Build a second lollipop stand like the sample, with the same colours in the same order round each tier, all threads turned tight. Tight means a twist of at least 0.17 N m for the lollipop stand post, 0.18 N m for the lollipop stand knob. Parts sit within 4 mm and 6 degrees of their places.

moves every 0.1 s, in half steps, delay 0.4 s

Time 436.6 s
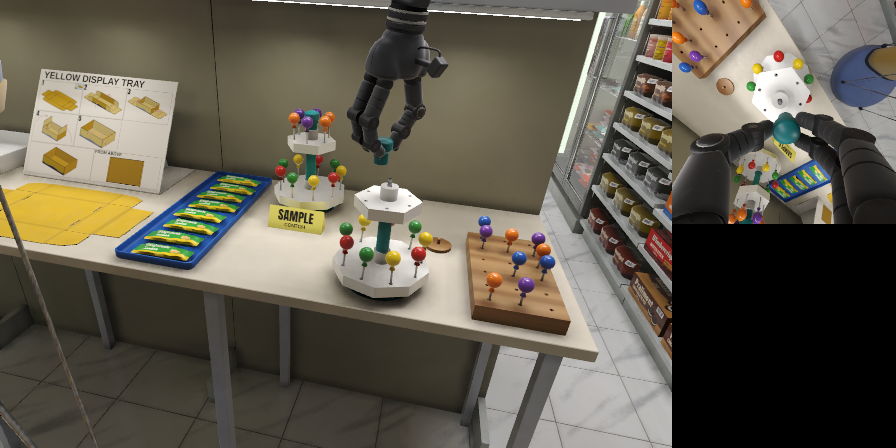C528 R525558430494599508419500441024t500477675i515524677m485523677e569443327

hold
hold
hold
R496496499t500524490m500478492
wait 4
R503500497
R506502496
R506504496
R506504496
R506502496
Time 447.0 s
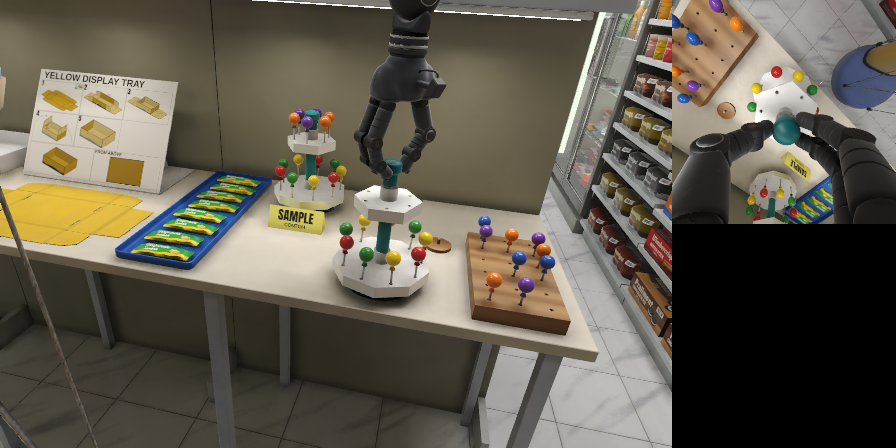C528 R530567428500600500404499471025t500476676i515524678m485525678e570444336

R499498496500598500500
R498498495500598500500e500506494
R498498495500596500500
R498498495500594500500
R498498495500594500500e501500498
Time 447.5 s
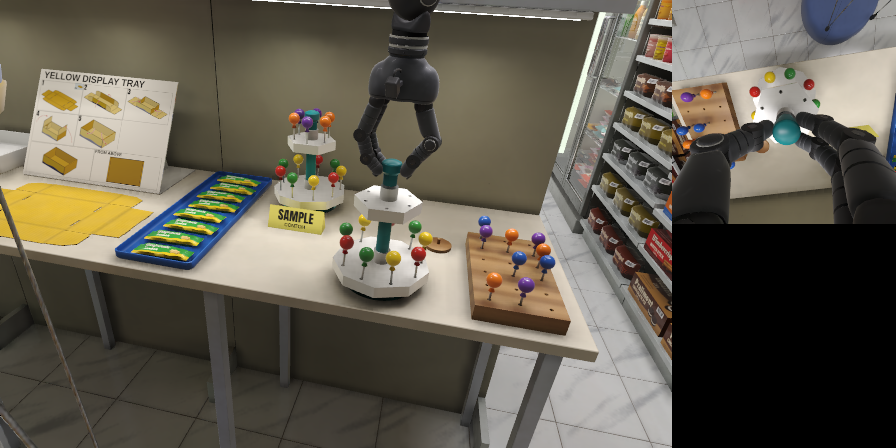C528 R530567428500600500413500550025t500476676i515524678m485525678e570445335

R497498497500596500500
R495498496500596500500e500508500
R495498496500594500500
R497498497499586502500
R497498497499576502500e500502500
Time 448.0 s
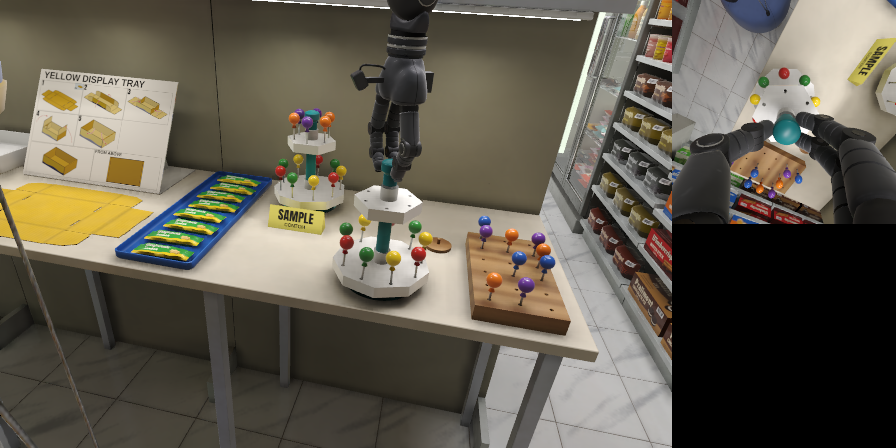C528 R529567427500600500483500599026t500476676i515524678m485525678e570446335

R497498497500552500500
hold
Rt500508497i500491498m500491498
R497498497500500500500t500509497
Rt500510497i500490497m500490497
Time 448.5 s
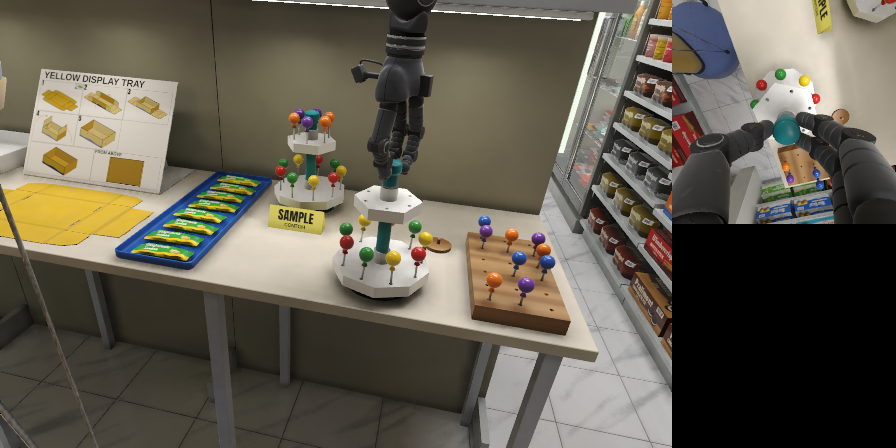C528 R529567428500600500557500582026t500476676i515524678m485525678e570447335

Rt500509497i500491497m500491497
R499498497t500504499i500496499m500496499
R499496497500498500500t500499500i500501500m500501500e499488502
R499496497500482500500t500498500i500502500m500502500e499472508
R501498498500460500500t500497500i500503500m500503500
R501498498500444500500t500497500i500504500m500504500
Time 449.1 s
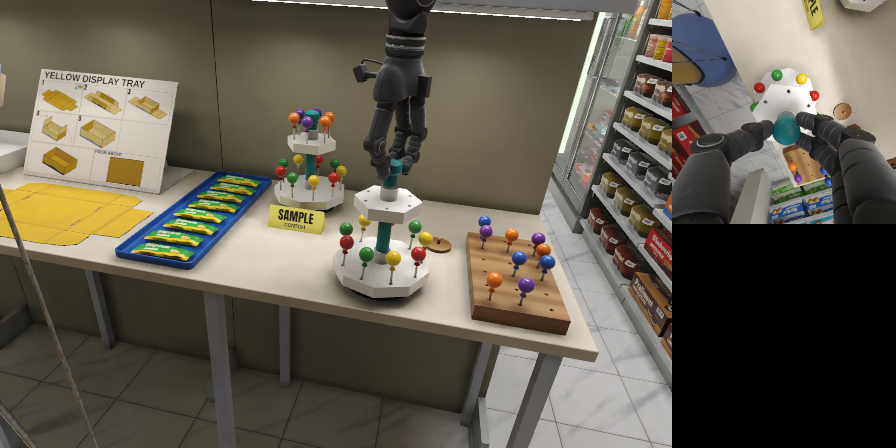C528 R529567428500600500562500579026t500476676i515524678m485525678e570447335

R501498498501428498500m500503500
R499496497501412498500t500498500e499500496
R498496499500404500500t500498500
R501496498500404500500t500498500
R500496500500404500500e501494498
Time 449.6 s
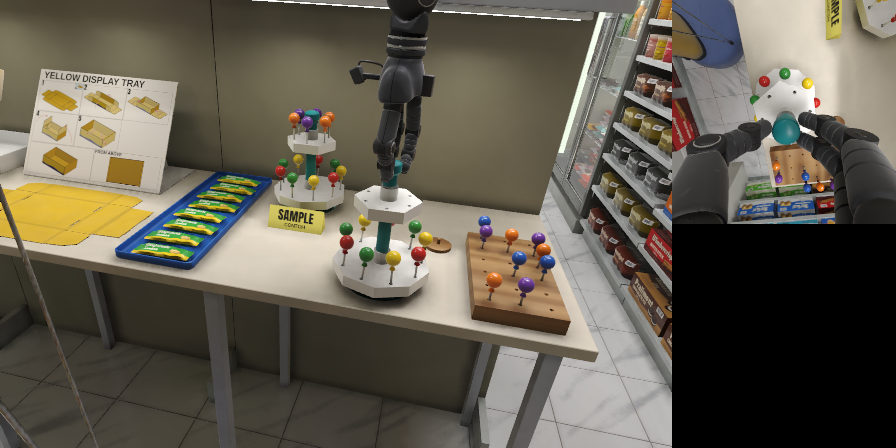C528 R529567427500600500534500594034t500472676i515528678m485529678e570443336

R499498497501404498500
R500498500501404498500t500499500
R500496500501406498500e499496502
R497496501500406500500
R497496501500404500500e500500500
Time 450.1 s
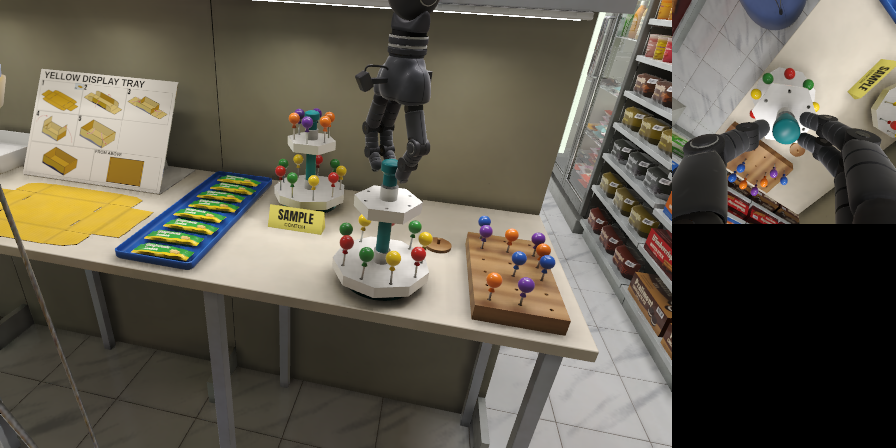C528 R529567428500600500450500586038t500469676i515530678m485530678e570442336

R498498499501404498500
R498498499501404498500
R498498499500404500500e500494506
R497498501500404500500
R497496501501404498500e501498504
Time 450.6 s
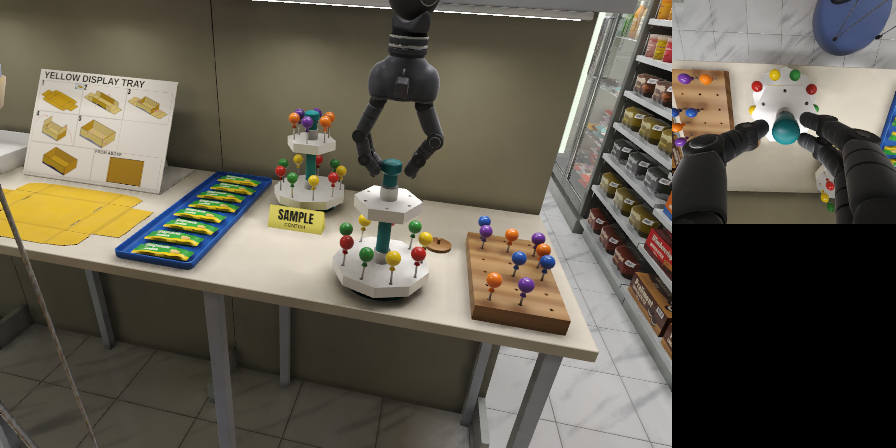C528 R530567428500600500401500516038t500469676i515530678m485530678e570440337

R496498499501404498500
R496496499500404500500e500500500
R496496499500406500500
R496496499501406498500
R494498498501404498500e500496500
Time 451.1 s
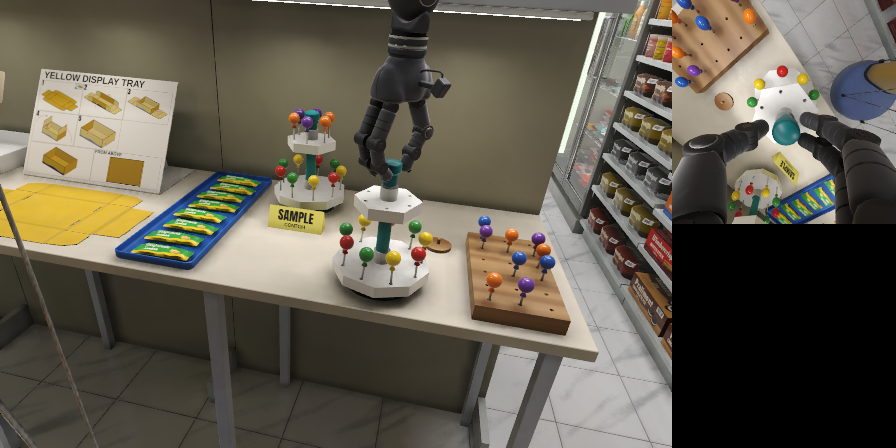C528 R530567429500600500425500433038t500469676i515530678m485530678e570439338

R494498498500404500500
R496496499500404500500
R497496497500404500500e500494500
R495498496500404500500
R497498497500406500500e500498500
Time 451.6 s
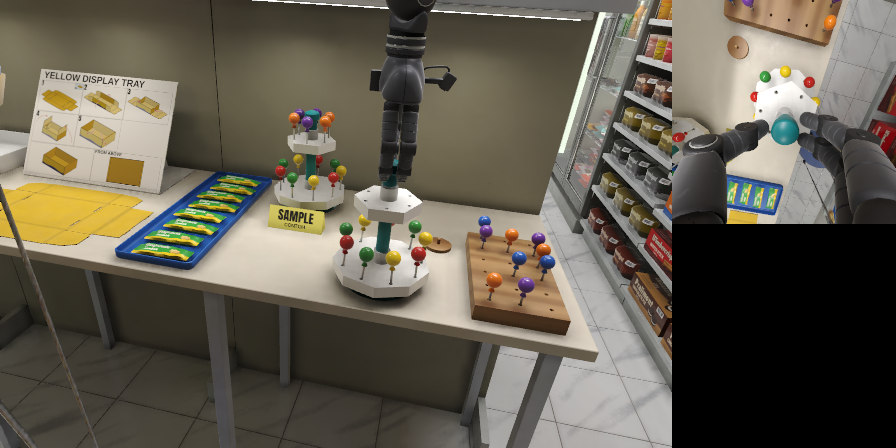C528 R529567429500600500504500400038t500469676i515530678m485530678e570438339

R497498497501406498500
R497496497503404499500e498498493
R497496497500410500500
R497496497500420500500
R499498497500442500500
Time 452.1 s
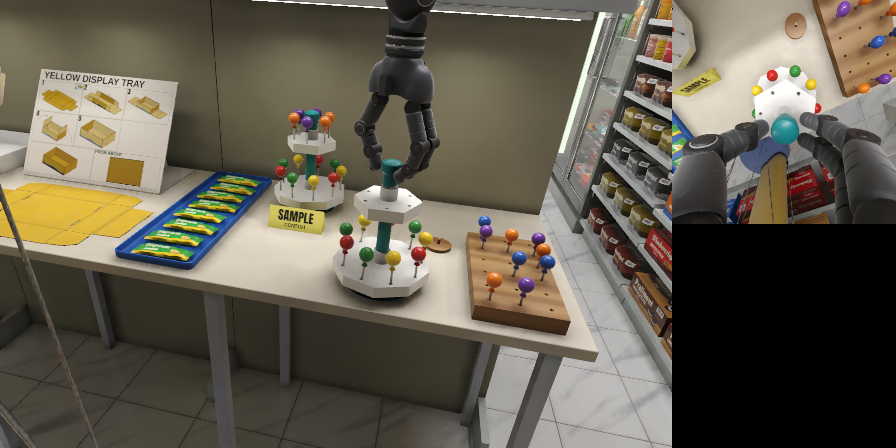C528 R529567428500600499580500440038t500469676i515530678m485530678e570437340

R499498497500472500500
hold
hold
Rt500503500i500496500m500496500
Rt500504500i500495500m500495500
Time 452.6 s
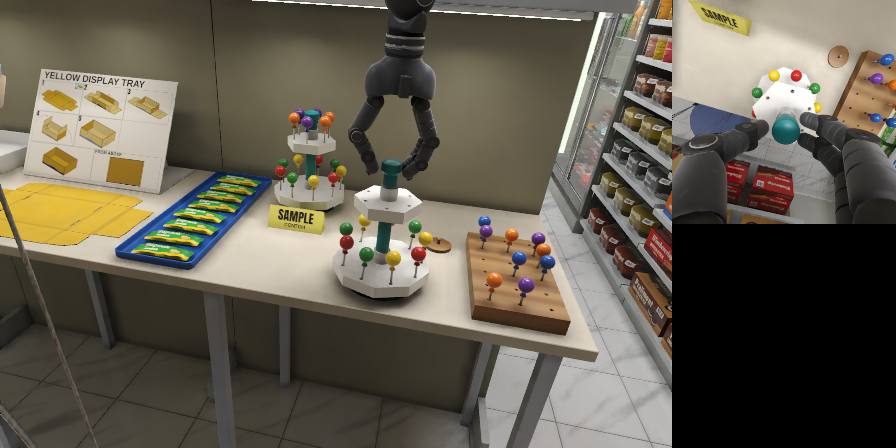C528 R529567428500600500600500504038t500469676i515530678m485530678e570435340

Ri500495500m500495500
Rt500504500i500495500m500495500
Rt500504501i500499500
Rt500500501m500500499
Rt500503499i500496499m500497499
Rt500508497i500491498m500493498
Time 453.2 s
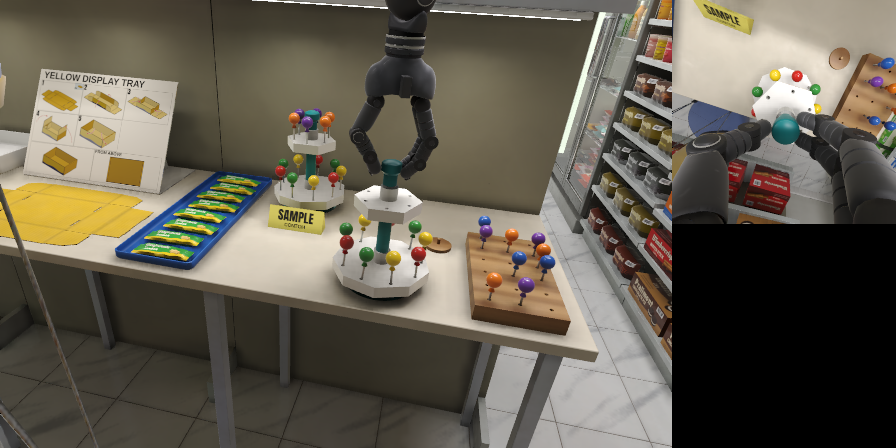C528 R529567428500600500600500505030t500472676i515525678m485525678e570435340

Rt500512495i500489496m500489497
Rt500511496
Rt500512496i500489497m500490497
hold
R497498497500506500500
R496498499500530500500e502508494
R496498499500558500500
R498500499500580500500
R497500501500592500500e502506501
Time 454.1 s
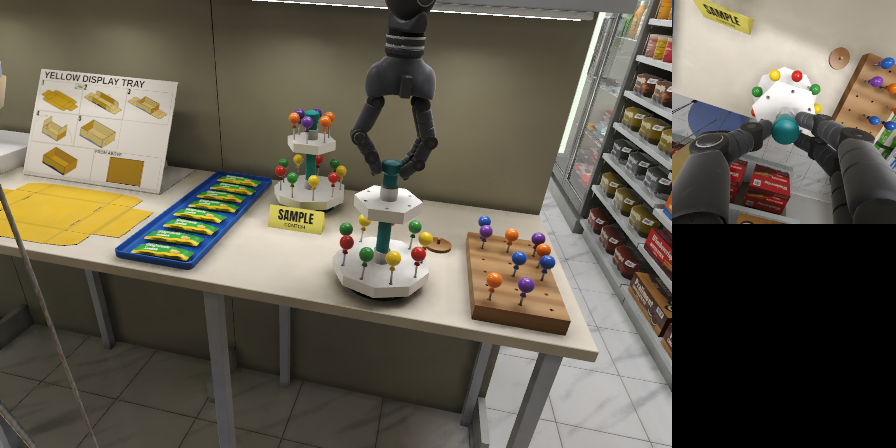C528 R529567428500600500600500505026t500475676i515523678m485523678e570435340

R497498501500596500500
R499498502501596503500
R500500500501596503500e499508496
R500498500500596500500
R500498500500596500500
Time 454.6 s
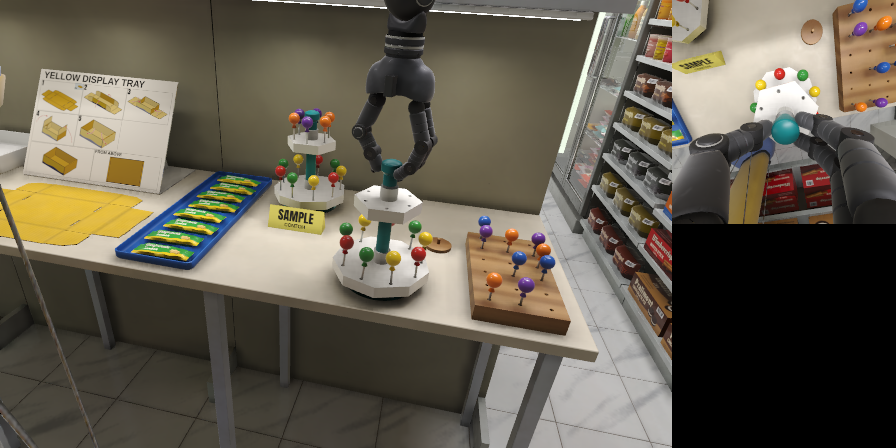C528 R529567428501600500578499438025t500475676i515523678m485523678e570437340

R500500500500596500500e499510496
R500498500500596500500
R502498501500596500500
R503500499500596500500e502506494
R503498499500596500500
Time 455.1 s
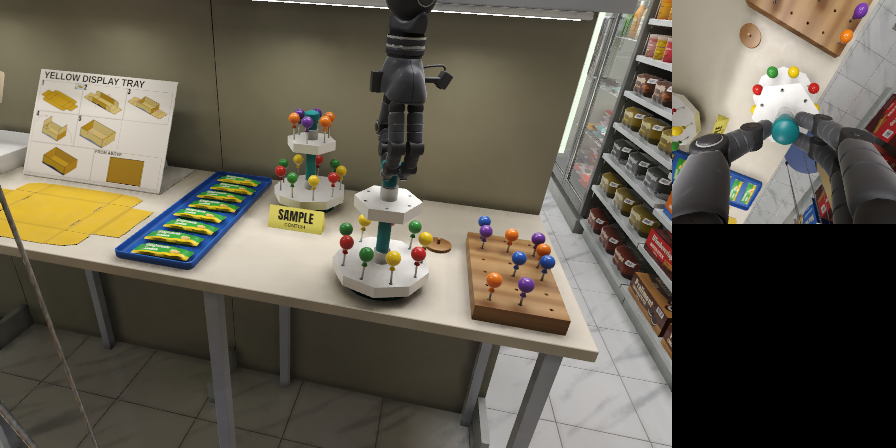C528 R529567429500600500510500400025t500475676i515523678m485523678e570437340

R503498499500596500500
R501500498500596500500
R501500496500598500500e500506494
R501498496500596500500
R501498496500596500500e500506494
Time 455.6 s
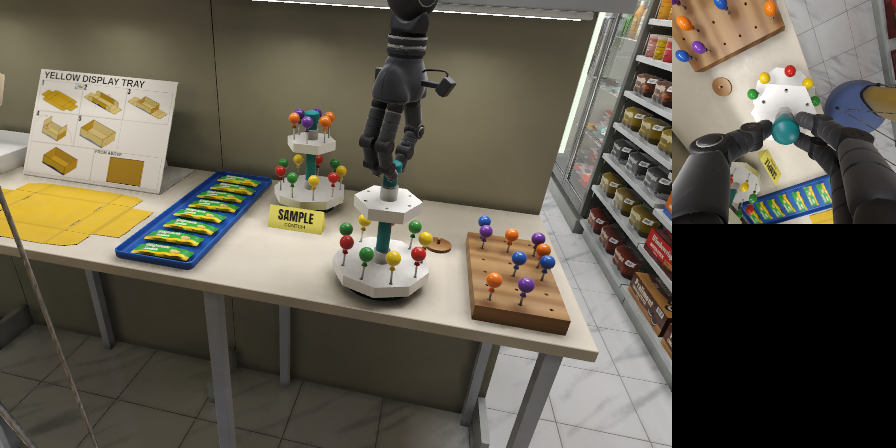C528 R529567429500600500429500429025t500475676i515523678m485523678e570439339

R501498496500596500500
R499498496501596498500e501506492
R499498496501596498500
R499498496500596500500e500508494
R499500496500596500500
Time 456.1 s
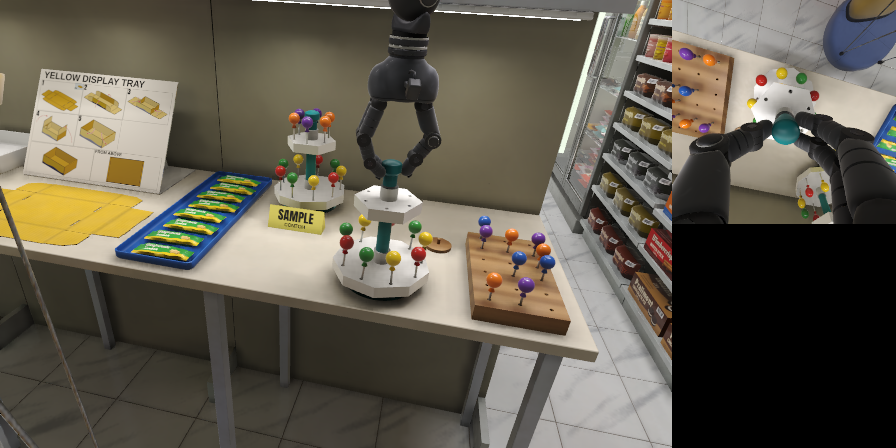C528 R530567428500600500401500511025t500475676i515524678m485523678e570440338

R499500496500596500500
R497498497500596500500e501506498
R497498497500596500500
R497500497500596500500e501508498
R497498497500596500500
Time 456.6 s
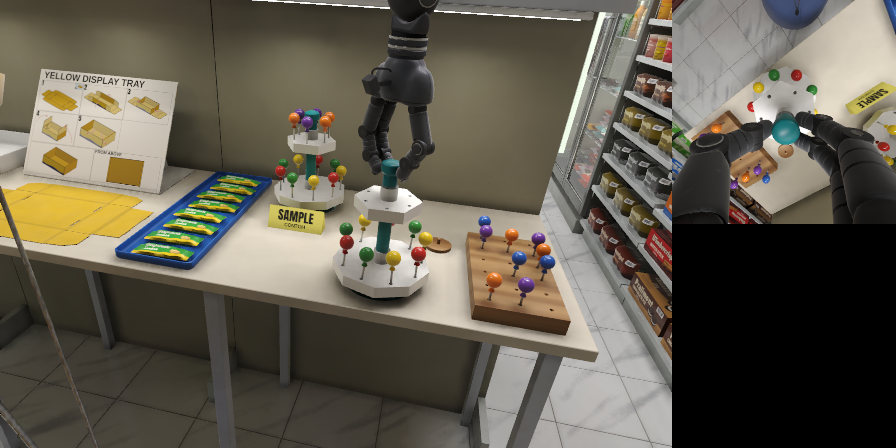C528 R530567428500600500446500584025t500475676i515524678m485523678e570441337

R497498497500592500500e500510494
R496500499500582500500
R496498499500562500500t500506498i500494498m500495499
R499498497500532500500t500501500i500499500m500499500
R499498497t500499500i500501500m500501500
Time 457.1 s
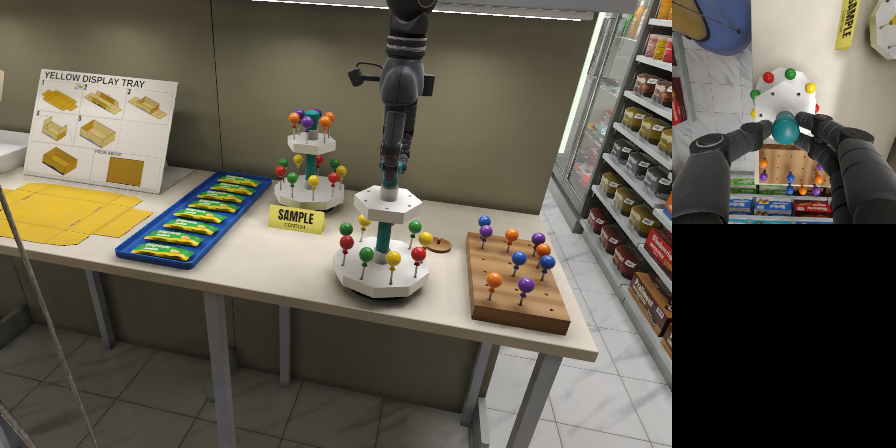C528 R529567428500600500531500595025t500475676i515523678m485523678e570443336

Rt500498500i500503500m500503500
Rt500497500i500504500m500504500
Rt500495500i500506500m500505500
Ri500504500m500504500
R496496499t500498500
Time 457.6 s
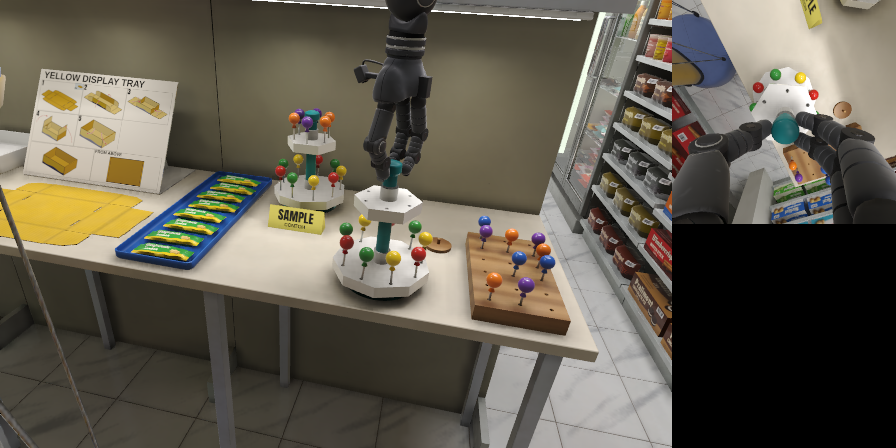C528 R529567428500600500563500578028t500473676i515525678m485524678e570443336

R496496499500486500500
R498496499500458500500
R499496497500432500500e500500494
R499496497500416500500
R501496498500408500500
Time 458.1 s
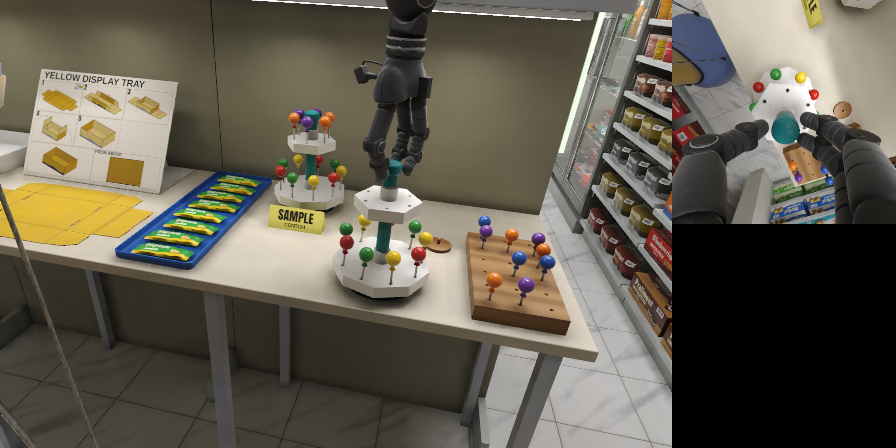C528 R529567428500600500562500579039t500468676i515530678m485529678e570443336

R501496498500404500500e499492502
R500498500501404498500
R500498500501404498500e501502498
R498498499500404500500
R498496499500404500500
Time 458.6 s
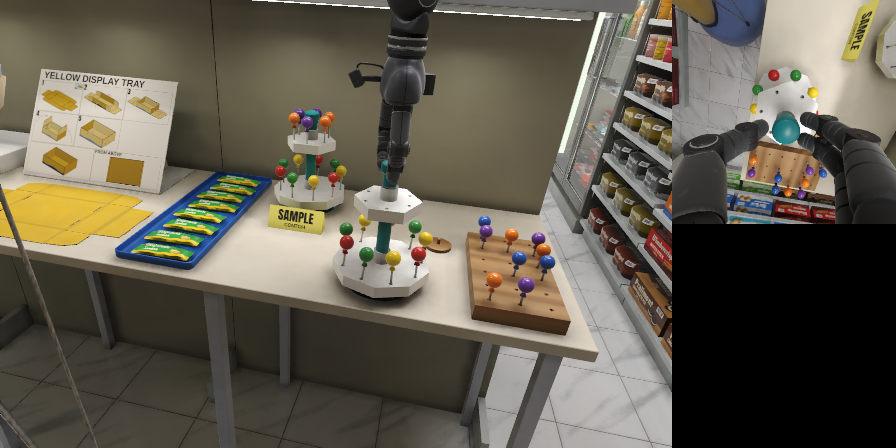C528 R529567428500600500497500600039t500468676i515530678m485530678e570442336

R500496500501404498500e500496500
R500498500501404498500
R498498499500404500500
R498498499500404500500e500496500
R497496501501404498500
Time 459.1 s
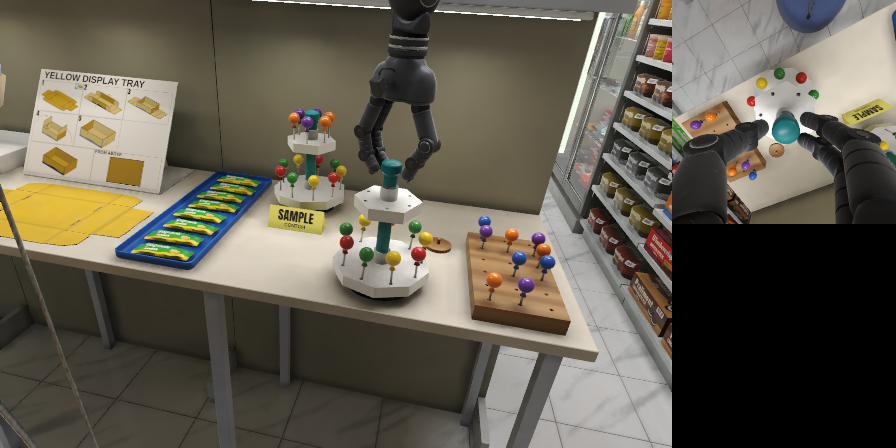C528 R530567428500600500420500561039t500468676i515530678m485530678e570441337

R497496501501404498500
R496496499500406500500e500496500
R496498499500404500500
R496498499501404498500
R496496501501404498500e501496503
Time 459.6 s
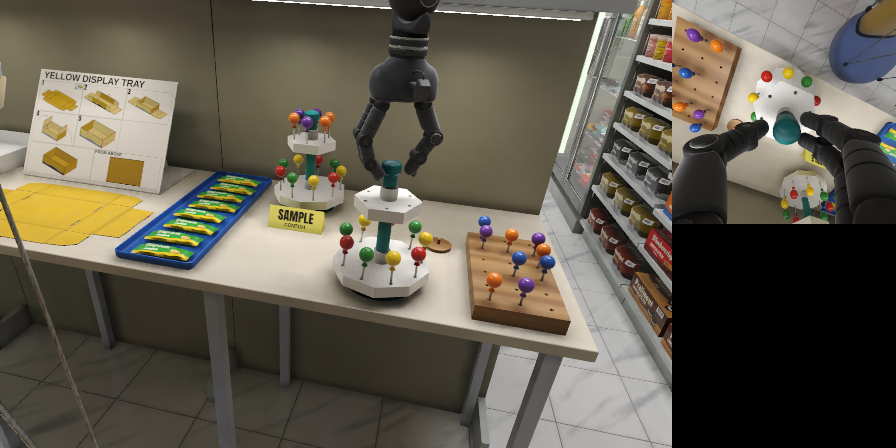C528 R530567428500600500403500476039t500468676i515530678m485530678e570440338

R496496501500404500500
R496498499500404500500e501498498
R497498497501404498500
R496496499501404498500
R495496496500404500500e500496500
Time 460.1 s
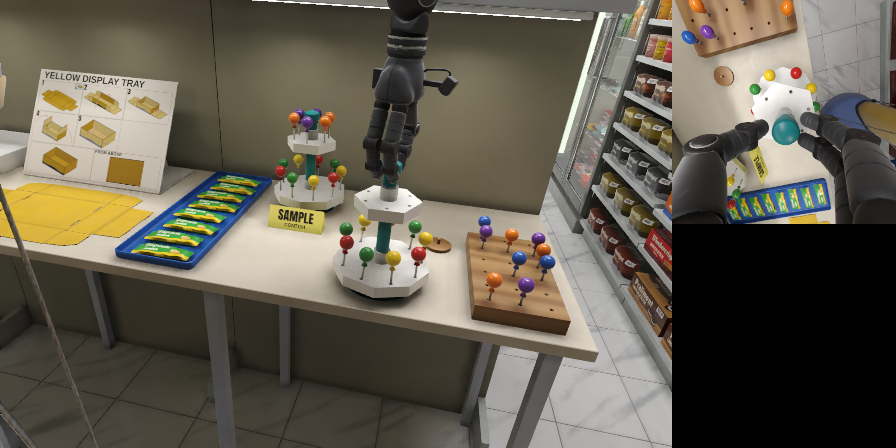C528 R529567429500600500457500410039t500468676i515530678m485530678e570439339

R495498496500404500500
R496498499500406500500
R497498497500406500500e500496500
R497496497502404501500
R497496497502404501500e498496493
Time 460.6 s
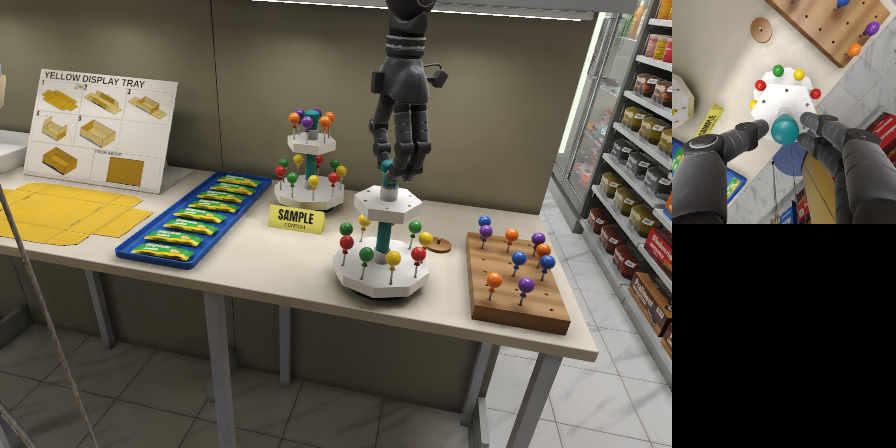C528 R529567429500600500544500410039t500468676i515530678m485530678e570438340

R498498495501412498500
R498496495501424498500
R497496497500452500500
R498498499500480500500
hold
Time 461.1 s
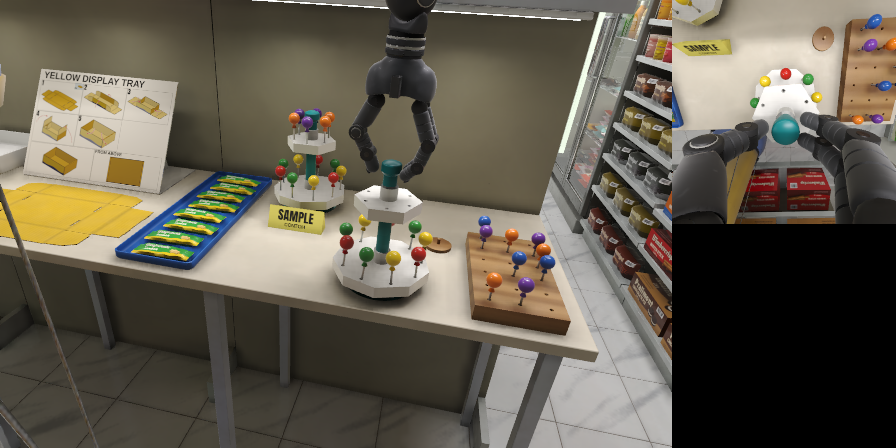C528 R529567428500600500597500476039t500468676i515530678m485530678e570436340

hold
Rt500502500i500497500m500497500
Rt500505500i500494500m500495500
Rm500495500
Rt500505500i500494500m500495500
Rt500505500m500496500
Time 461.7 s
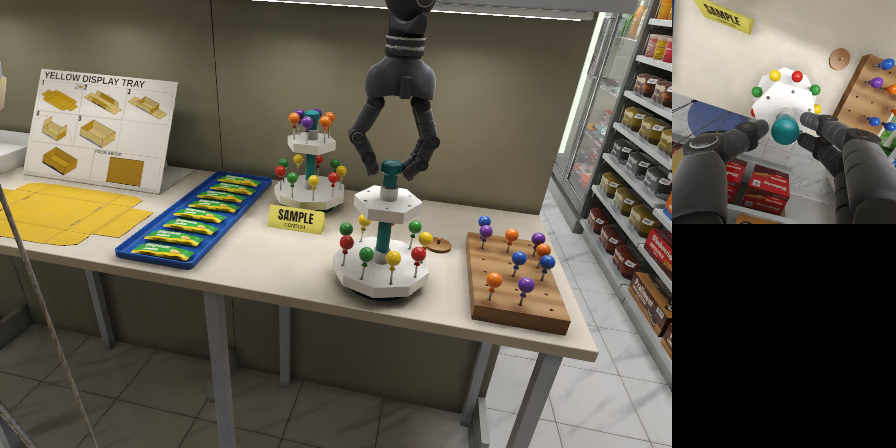C528 R529567428500600500600500506039t500468676i515530678m485530678e570435340

Rt500503499i500496499m500497499
Rt500507497i500493497m500494498
Rt500512495i500490496m500491496
Rm500492497
Rt500512496i500490497m500491497
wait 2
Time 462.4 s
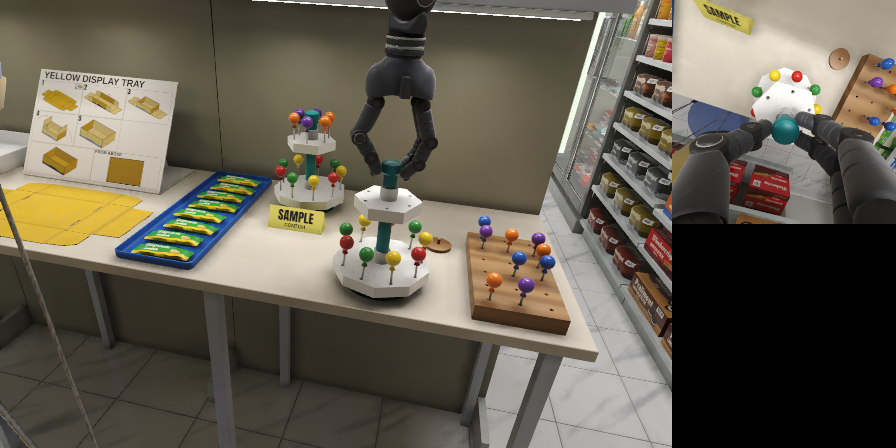C528 R529567428500600500600500505026t500474676i515523678m485523678e570435340

R497496497500502500500
R497498497500524500500e501508496
R498498499500554500500
R498498499500576500500
R498498499500590500500e501508498
R497498501499596502500
R497498501499596502500
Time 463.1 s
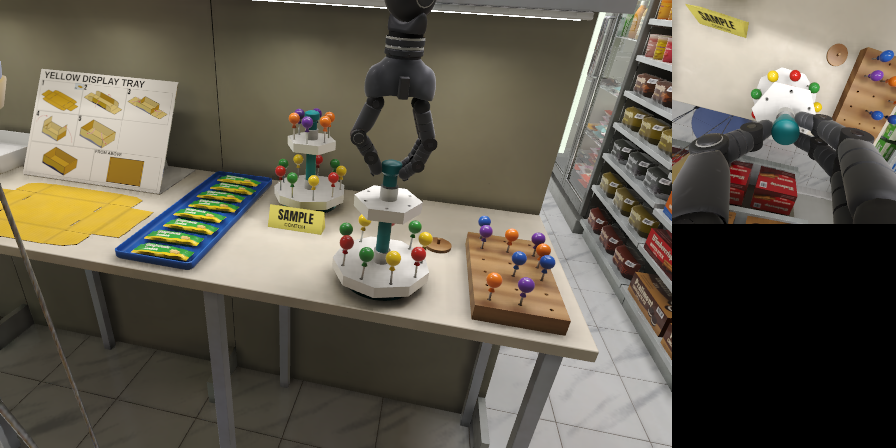C528 R529567428500600500600500493025t500475676i515523678m485523677e570436340

R497498501500596500500e502506501
R497498501500596500500
R499498502500596500500e501508496
R500498500500596500500
R500498500500596500500
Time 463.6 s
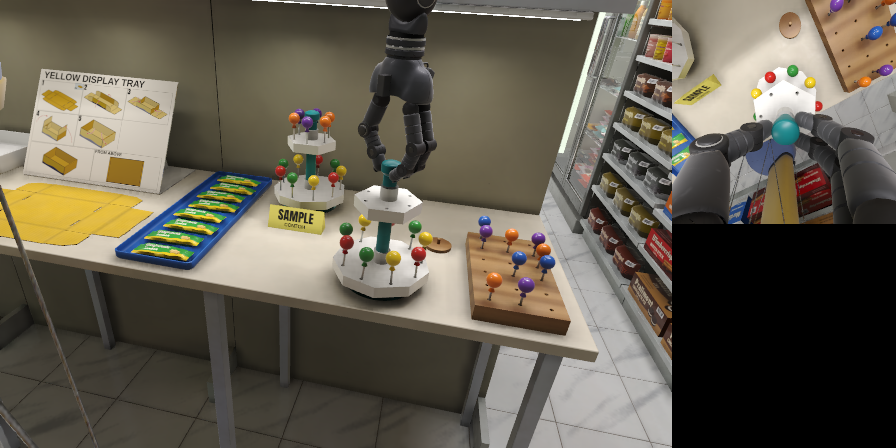C528 R529568429500600500562500422025t500475676i515523678m485523677e570437340

R500498500500596500500e502506494
R500498500500596500500
R500498500500596500500
R500498500500596500500e501504498
R500498500502596501500
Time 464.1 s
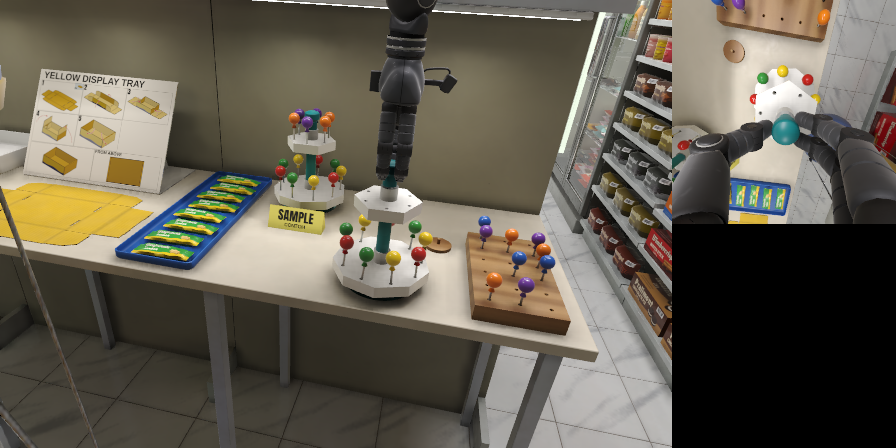C528 R529568429500600500478500402025t500475676i515523678m485523677e570438340

R500498500502596501500e499506489
R500498500500596500500
R500498500500596500500
R500498500500596500500e501504498
R500498500500596500500
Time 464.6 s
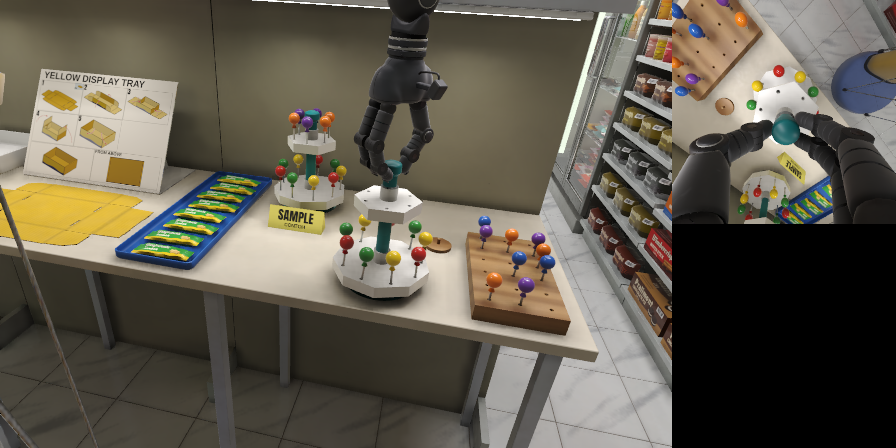C528 R530568428500600500410500456025t500476676i515523678m485523678e570439339

R500498500500596500500e501508496
R499498497500598500500
R500498500500596500500
R498498499500596500500e500506494
R498498499500596500500
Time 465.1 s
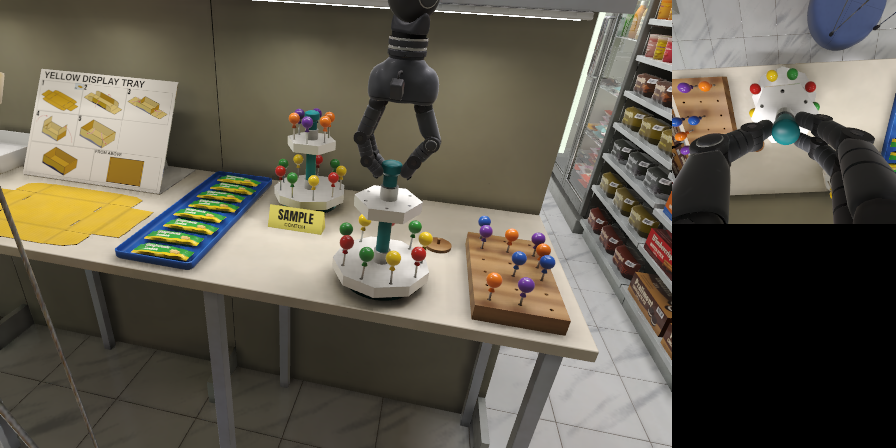C528 R530568428500600500409500541025t500475676i515523678m485523677e570441338

R498498499500596500500e501510492
R498498499500596500500
R498498499500596500500
R498498499500594500500e500502500
R498498499500584500500
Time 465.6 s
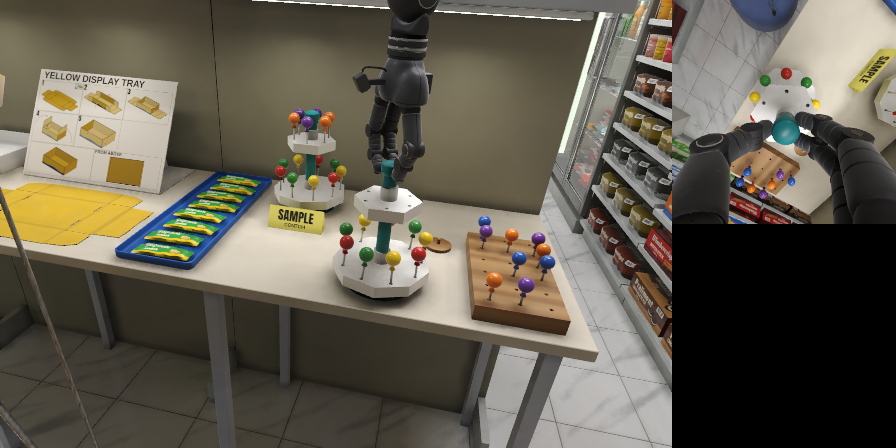C528 R529568428500600500475500597025t500475676i515523678m485523677e570442337

R498498499500568500500t500508498i500494498m500494499e501504498
R498496499500538500500t500502500i500499500m500499500
Rt500499500i500501500m500501500
Rt500498500i500503500m500503500
Rt500497500i500504500m500504500
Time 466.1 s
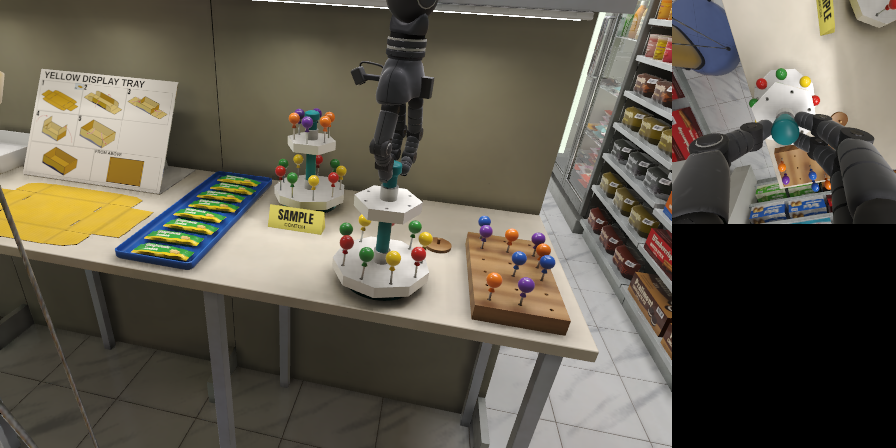C528 R529568428500600500558500581025t500475676i515523678m485523678e570443337

Rt500497500i500504500m500504500
hold
Ri500503500m500502500
Rt500499500m500502500
hold
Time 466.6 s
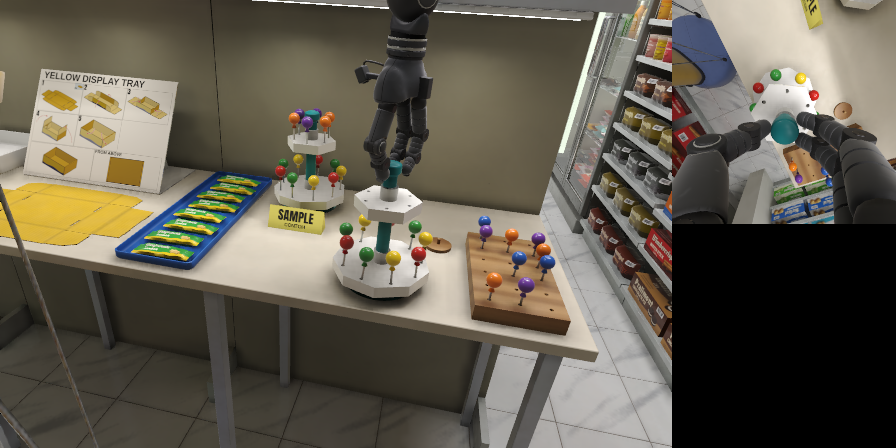C528 R529568428500600500563500578032t500471677i515526678m485526678e570443337

R499496497501492498500t500499500
R499496497501466498500
R498496499500438500500e500500500
R498496499500418500500
R499496497500408500500e499500496
R499498497501404498500
R501498498501404498500
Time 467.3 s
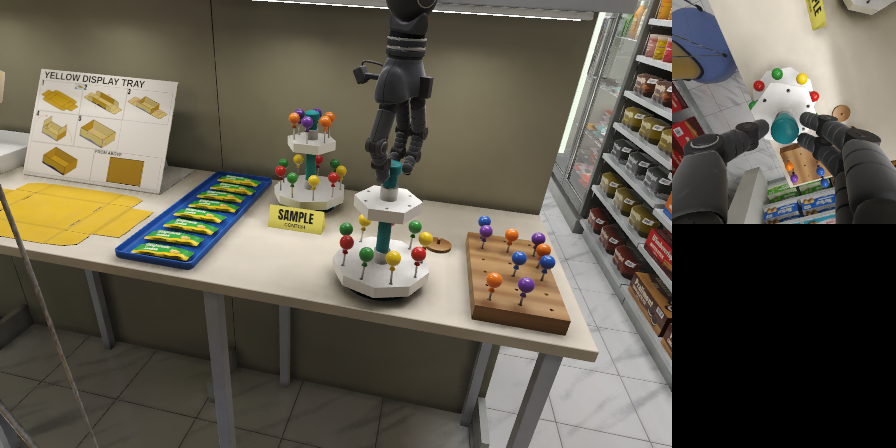C528 R529567428500600500549500587038t500469677i515530678m485530678e570443337

R501496498500404500500e499492502
R499498497500404500500
R498498499500404500500e501500498
R500498500501404498500
R500496500501404498500
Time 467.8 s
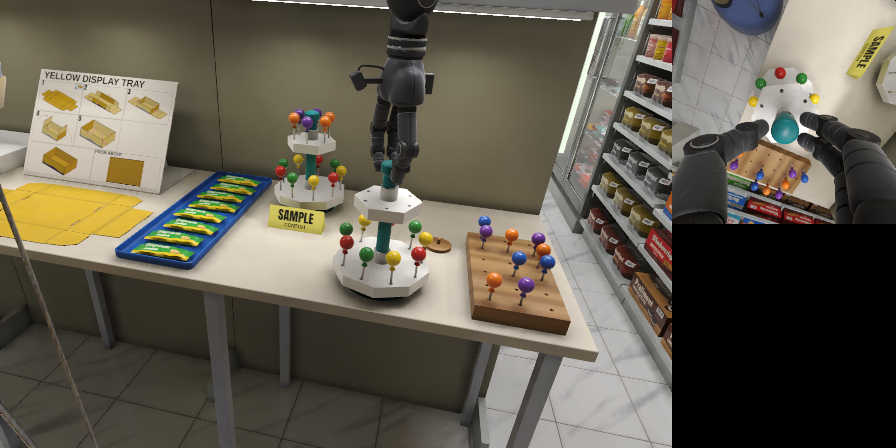C528 R530567428500600500474500597038t500469677i515530678m485530678e570442337

R498496499501404498500e499496502
R497496501500404500500
R497498501500404500500
R497498501501404498500e501496504
R497498501501404498500
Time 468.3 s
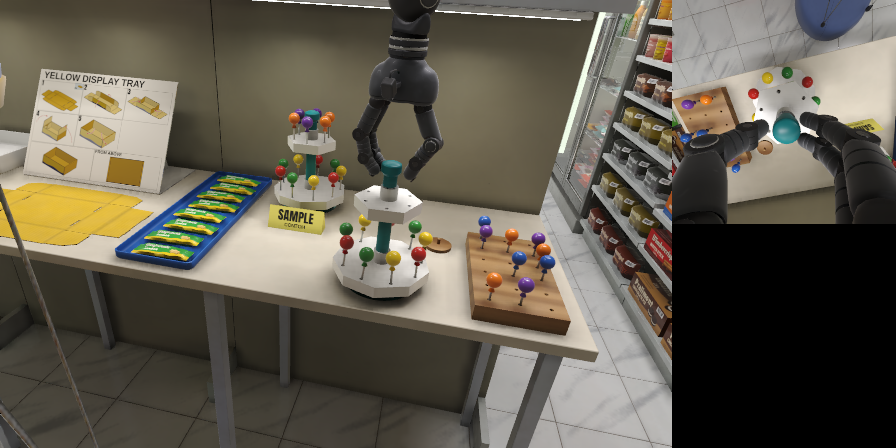C528 R530567428500600500406500533038t500469677i515530678m485530678e570441337

R498496499500404500500e500498500
R496498499500404500500
R496496499501404498500
R496496499501404498500e500498500
R496496499500404500500
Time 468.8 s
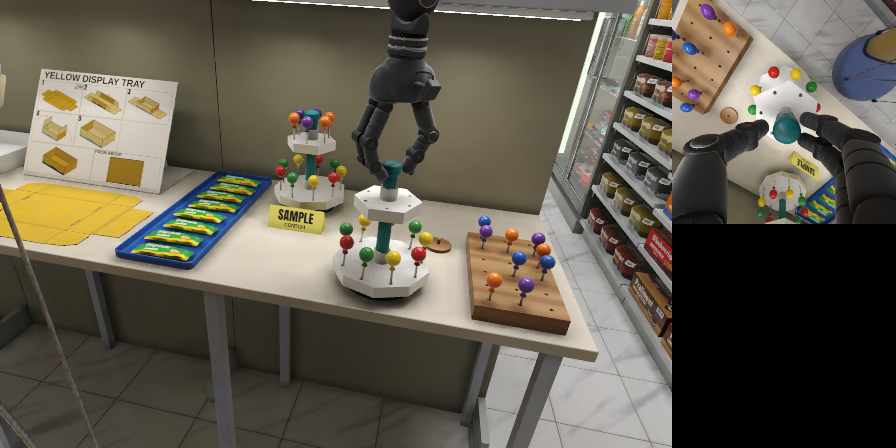C528 R530567429500600500411500455038t500469677i515530678m485530678e570440338

R494498498500404500500
R494498498500404500500e501496504
R494498498500404500500
R496496499503406499500e499496497
R497498497503406499500
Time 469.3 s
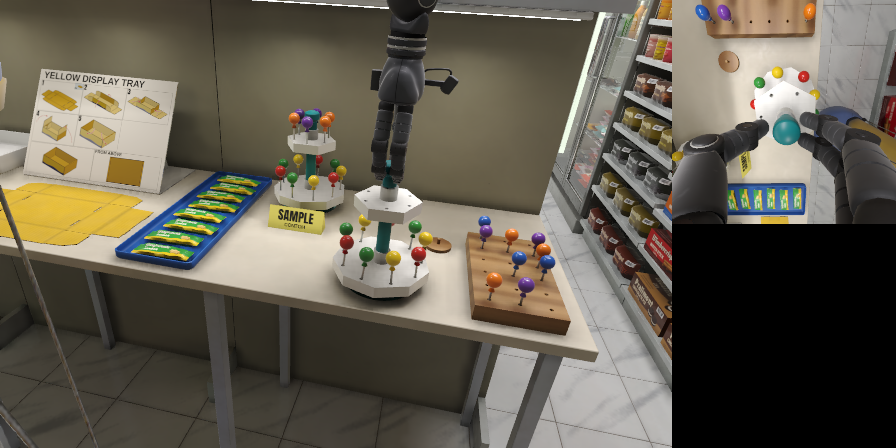C528 R530567429500600500479500402038t500469677i515530678m485530678e570439339

R498496495500404500500e499498496
R498496495500404500500
R497498497500404500500
R497498497501410498500e500496500
R497498497501420498500
